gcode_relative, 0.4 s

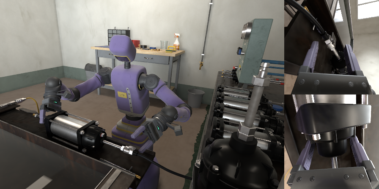R 561 -105 42, 53 41 -74, 82 -3 57, 68. L 540 296 65, 92 -29 -27, 12 -44 89, 49. Camera 967 496 408, -85 -39 -35, -43 90 4

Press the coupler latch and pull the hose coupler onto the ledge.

T1 G91 G1 X-0.7 Y-0.5 Z0.0 A0.0 B0.0 C0.0 S28.0
T2 G91 G1 X0.8 Y0.4 Z-1.7
